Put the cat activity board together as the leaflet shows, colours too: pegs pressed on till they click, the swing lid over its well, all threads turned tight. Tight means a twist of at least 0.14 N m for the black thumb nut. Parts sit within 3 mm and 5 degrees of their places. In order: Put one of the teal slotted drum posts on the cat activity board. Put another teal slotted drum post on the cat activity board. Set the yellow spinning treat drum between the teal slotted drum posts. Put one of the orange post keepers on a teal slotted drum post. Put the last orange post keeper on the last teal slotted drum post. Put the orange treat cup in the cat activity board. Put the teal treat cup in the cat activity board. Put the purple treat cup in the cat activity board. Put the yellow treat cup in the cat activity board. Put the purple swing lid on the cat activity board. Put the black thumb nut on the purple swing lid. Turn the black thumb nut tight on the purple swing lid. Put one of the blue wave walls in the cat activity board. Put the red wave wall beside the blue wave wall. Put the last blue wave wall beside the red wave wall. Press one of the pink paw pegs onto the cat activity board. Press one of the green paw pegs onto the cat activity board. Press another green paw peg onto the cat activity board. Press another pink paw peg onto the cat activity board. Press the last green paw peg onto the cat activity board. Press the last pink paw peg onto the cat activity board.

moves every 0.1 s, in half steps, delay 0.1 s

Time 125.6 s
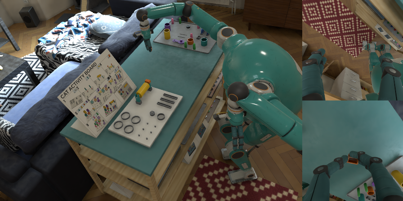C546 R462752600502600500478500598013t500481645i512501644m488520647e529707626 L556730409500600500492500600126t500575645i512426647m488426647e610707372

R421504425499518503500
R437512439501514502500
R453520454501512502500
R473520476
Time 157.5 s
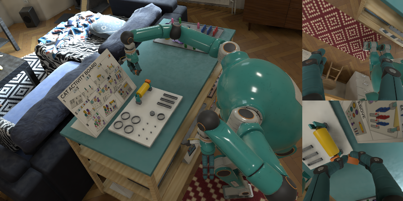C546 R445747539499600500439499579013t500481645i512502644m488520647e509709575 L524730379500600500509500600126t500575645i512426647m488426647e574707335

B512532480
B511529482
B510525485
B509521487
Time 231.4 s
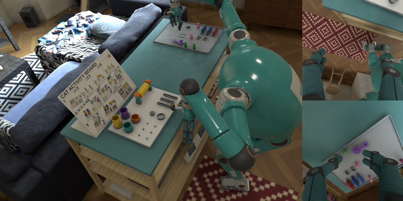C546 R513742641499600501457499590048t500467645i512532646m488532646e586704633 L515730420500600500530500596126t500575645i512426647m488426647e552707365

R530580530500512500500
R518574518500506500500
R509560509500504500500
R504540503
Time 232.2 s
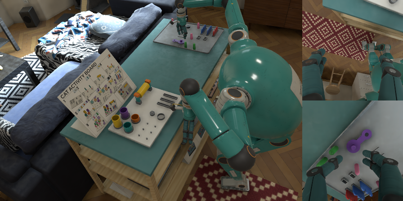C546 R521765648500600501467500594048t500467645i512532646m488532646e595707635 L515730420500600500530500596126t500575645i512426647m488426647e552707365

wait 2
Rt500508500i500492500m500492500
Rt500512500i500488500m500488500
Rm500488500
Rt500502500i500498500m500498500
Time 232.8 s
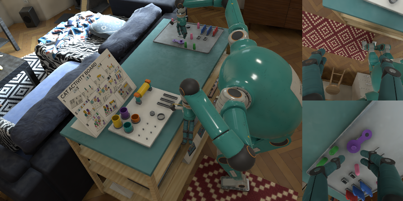C546 R521765648500600501467500594033t500475645i512524646m488525647e595707635 L515730420500600500530500596126t500575645i512426647m488426647e552707365

Rt500506499i500495499m500495499
Rt500501500i500499500m500499500
R495502498t500506499i500495499m500495499
R489504496t500500501i500499501m500499501
R485514496t500503500i500498500m500498500
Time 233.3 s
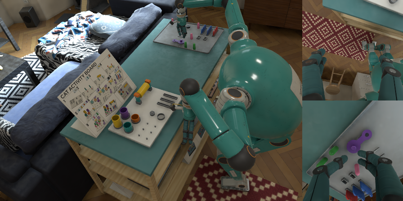C546 R521765648500600501467500594023t500480645i512520646m488520646e594707635 L515730420500600500530500596126t500575645i512426647m488426647e552707365

R485526496t500499501i500501501m500501501
R489534496i500500501m500499500
R495532498i500501500m500501500
R500524500i500499500m500500499e504496498
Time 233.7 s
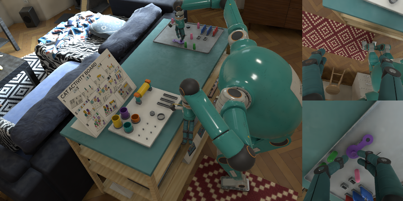C546 R518770647500600501467500594022t500481645i512519647m488519647e592708635 L515730420500600500530500596126t500575645i512426647m488426647e552707365

R500516500499500503500m500500499
R500508500m500500501
Rm500500501
hold
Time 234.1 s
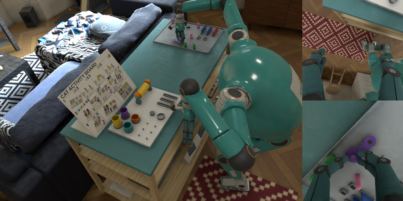C546 R518773647499600500467500594022t500480646i512519647m488519646e592708635 L515730420500600500530500596126t500575645i512426647m488426647e552707365

Ri500501500
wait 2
Rt500505500i500495500m500494500
R500500500499500498500
Rt500506500i500495500m500494500
Rt500506500i500494500m500494500
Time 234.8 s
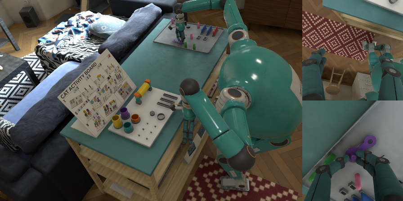C546 R518774647500600500467500594014t500484646i512515647m488515647e592708635 L515730420500600500530500596126t500575645i512426647m488426647e552707365

Rt500505500i500494500m500494500
Rt500501500i500494500m500496500
Rt500502499i500498499m500497499
R500498500t500507497i500496498m500495497
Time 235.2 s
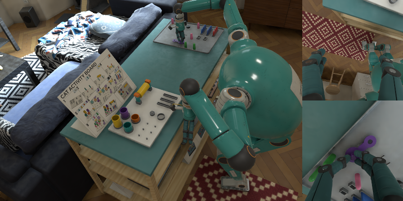C546 R518773647500600500467500594008t500486646i512511648m488511648e591708635 L515730420500600500530500596126t500575645i512426647m488426647e552707365

R500492500t500512495i500494497m500492496
R499480498501500502500t500513494i500492496m500491496
R499464494t500512495
R497450484
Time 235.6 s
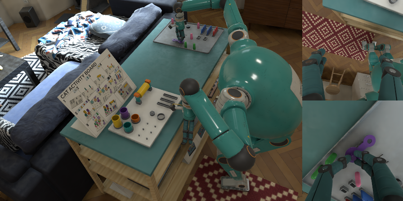C546 R518769647499600500467500594005t500489645i512511646m488511647e592707635 L515730420500600500530500596126t500575645i512426647m488426647e552707365

R490444461
R484448435
R480460408
R475472388
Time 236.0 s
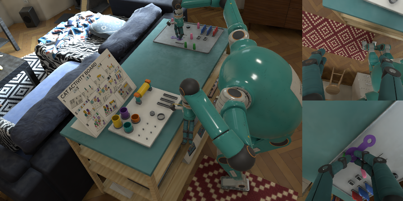C546 R515759637499600500467499594005t500489645i512511646m488511647e591706634 L515730420500600500530500596126t500575645i512426647m488426647e552707365

R471484381502500499500
R470494379e445494491
R471498376
R471498376
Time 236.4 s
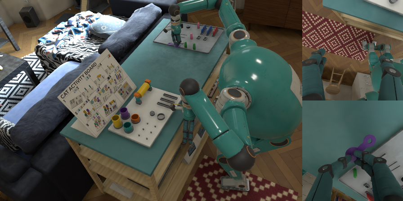C546 R508756607499600501467499594005t500489645i512511646m488511647e578705633 L515730420500600500530500596126t500575645i512426647m488426647e552707365

R470500379
R470500379
R469500377e414494464
R471500376e411490454
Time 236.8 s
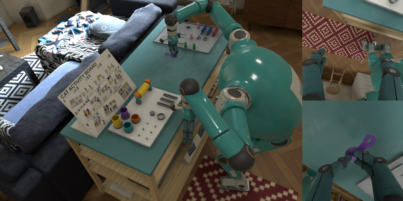C546 R503756584499600501467499594005t500489645i512511646m488511647e565705629 L515730420500600500530500596126t500575645i512426647m488426647e552707365

R471500376500500500500
R470500379
R470500379
R469500377
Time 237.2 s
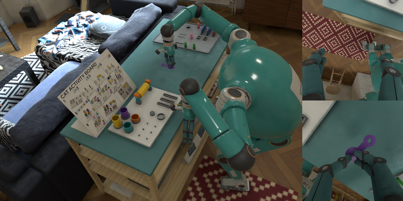C546 R496756557500600501467499594005t500489645i512511646m488511647e545704617 L515730420500600500530500596126t500575645i512426647m488426647e552707365

R471500376e422492409
R471500376e434486405
R471500376
R472500378501502502500
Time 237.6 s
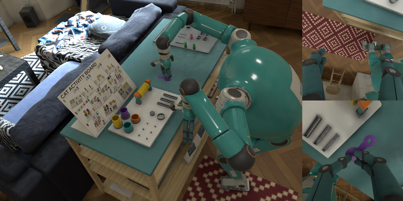C546 R490756530500600501467499594005t500489645i512511646m488511647e528702598 L515730420500600500530500596126t500575645i512426647m488426647e552707365

R470498379
R469500377
R471500376
R472500378e485500378
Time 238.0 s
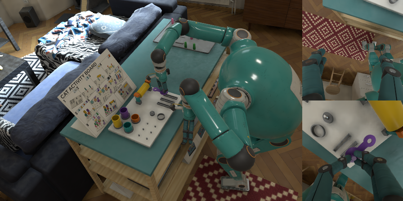C546 R483756500500600502468498595005t500489645i512511646m488511647e516703566 L515730420500600500530500596126t500575645i512426647m488426647e551707365

R474502391e496500386
R476506405
R481518429
R488528452
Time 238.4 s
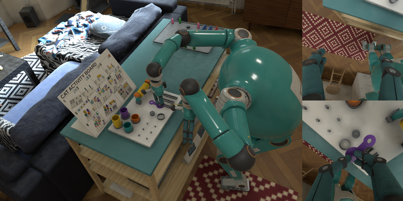C546 R478758479500600502468498595005t500489645i512511646m488511647e516704543 L515730420500600500530500596126t500575645i512426647m488426647e552707365

R494528478
R497522495
R498514501
R500506500498500501500
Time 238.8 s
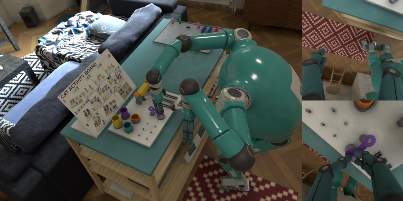C546 R477763477499600501468499595005t500489645i512511646m488511647e516707540 L515730420500600500530500596126t500575645i512426647m488426647e552707365

hold
hold
hold
R499502498
R502504495
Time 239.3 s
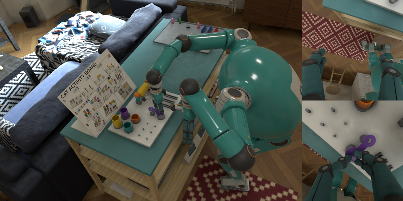C546 R477763477499600501468499595005t500489645i512511646m488511647e516708540 L515730420500600500530500596126t500575645i512426647m488426647e552707365

R503506492502502499500
R503506492
R501506493
R501510497501500502500
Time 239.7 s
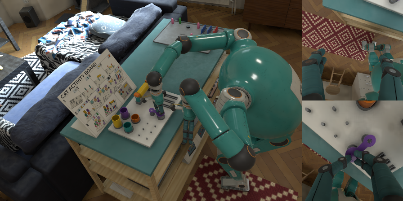C546 R478764475500600501469499595005t500489645i512511646m488511647e516708539 L515730420500600500530500596126t500575645i512426647m488426647e552707365

R500512500
R500512500
R500510500
R500510500
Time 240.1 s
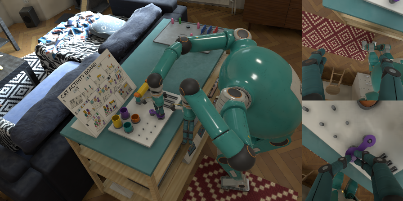C546 R478767475499600502469498595005t500489645i512511646m488511647e516709538 L515730420500600500530500596126t500575645i512426647m488426647e552707365

R500510500
R500512500
R500510500
hold
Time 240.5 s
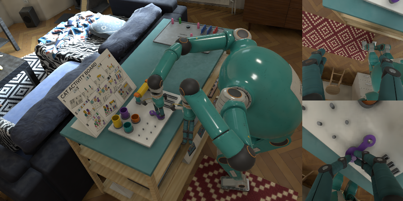C546 R478769475499600502468498595005t500489645i512511646m488511647e516711539 L515730420500600500530500596126t500575645i512426647m488426647e552707365

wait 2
Rt500505498i500496498m500495498
Rt500499500i500499500m500499500
Rt500498500i500501500m500502500
Rt500497500i500503500m500503500
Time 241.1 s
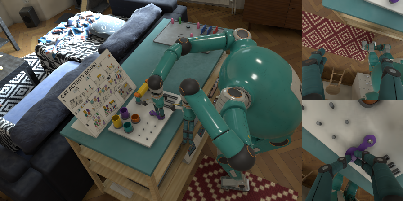C546 R478769475499600502468498595007t500488646i512512646m488511647e516711539 L515730420500600500530500596126t500575645i512426647m488426647e552707365

Rt500497500i500504500m500504500
R500498500t500492500i500509500m500509500
R500492500t500489500i500513500m500513500
R500482500t500490500i500510500m500510500
R500468504
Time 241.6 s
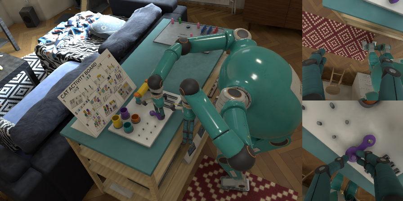C546 R478768475499600502468498595027t500478646i512522646m488522647e516710539 L515730420500600500530500596126t500575645i512426647m488426647e552707365

R503456514500496500500i500502500e503472516
R509458538500490500500e498470541
R516466561500484500500e496472569
R522478587499476498500
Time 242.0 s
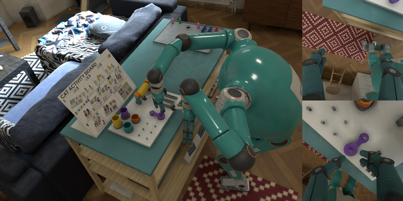C546 R479760480499600502464498593034t500474646i512525647m488525647e516704547 L515730420500600500530500596126t500575645i512426647m488426647e552707365

R526488605499470498500
R528496618499468498500
R530500621501468497500e520500624
R530500621501468497500
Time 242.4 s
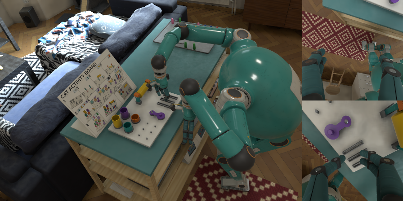C546 R484758500498600500447499585034t500474646i512525647m488525647e516704567 L515730420500600500530500596126t500575645i512426647m488426647e552708365

R532500620501466497500
R532502620501466497500
R530500621502466499500
R530500621502468499500e564506600
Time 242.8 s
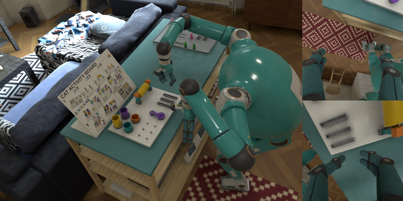C546 R491758526498600500428499569034t500474646i512525647m488525647e525705592 L515730420500600500530500596126t500575645i512426647m488426647e552707365

R532500620501468497500e571504592
R531502618501466497500e580502588
R531502618499466498500
R531498618499468498500
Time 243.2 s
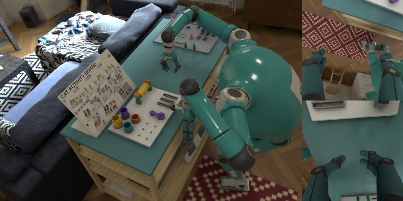C546 R497758552498600501413498549034t500474646i512525647m488525647e540706613 L515730420500600500530500596126t500575645i512426647m488426647e552707365

R532500620501468497500
R531500618502466499500
R531500618500466500500
R529500619499466498500
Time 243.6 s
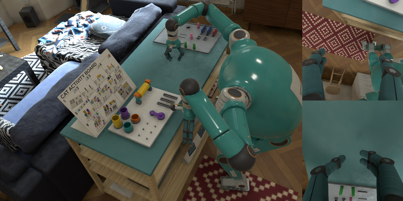C546 R505758581498600500403498523034t500474646i512525647m488525647e566708630 L515730420500600500530500596126t500575645i512426647m488426647e552707365

R529500619501466497500
R531500618502466499500
R531500618500466500500
R531500618500466500500
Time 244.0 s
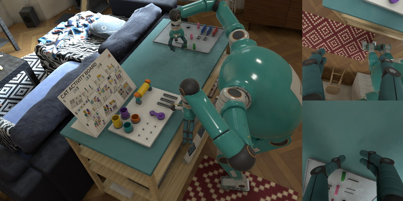C546 R511758604499600500400499502034t500474646i512525647m488525647e580708633 L515730420500600500530500596126t500575645i512426647m488426647e552707365

R529500619500466500500
R529500619500466500500
R531500618500466500500
R531500618503466501500
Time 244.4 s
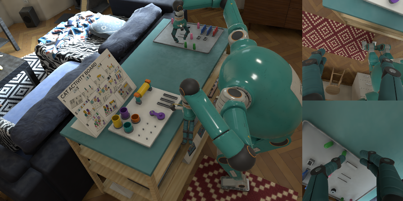C546 R517758630499600499403499477034t500474646i512525647m488525647e592707634 L515730420500600500530500596126t500575645i512426647m488426647e552707365

R529500619503466501500
R529500619502466499500
R531500618500466500500
R530500617500466500500e480504501
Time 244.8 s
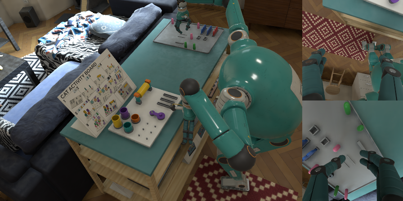C546 R524758656499600499411499454034t500474646i512525647m488525647e596707634 L515730420500600500530500596126t500575645i512426647m488426647e552707365

R528502618503466501500e467504500
R523504611503468501500e452516501
R522508600503472501500e442518499
R519520580502476499500e438520497
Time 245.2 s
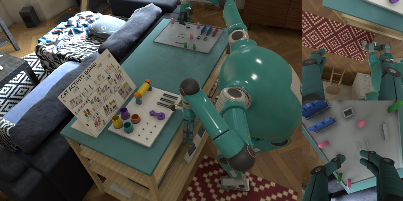C546 R531758681499600499425499434034t500474646i512525647m488525647e589709635 L515730420500600500530500596126t500575645i512426647m488426647e552707365

R512528561503482501500
R506528535502490499500
R501522515502494499500
R498514505
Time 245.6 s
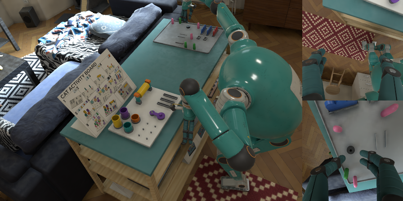C546 R534763695499600499434499425034t500474646i512525647m488525647e577713634 L515730420500600500530500596126t500575645i512426647m488426647e552707365

hold
hold
hold
R500500500
hold
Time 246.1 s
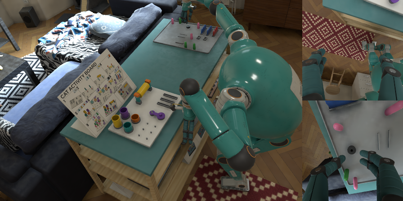C546 R534765695500600500435500424034t500474646i512525647m488525647e576714634 L515730420500600500530500596126t500575645i512426647m488426647e552707365

hold
R503506501
R505514502
R506528504503502501500
R504538503
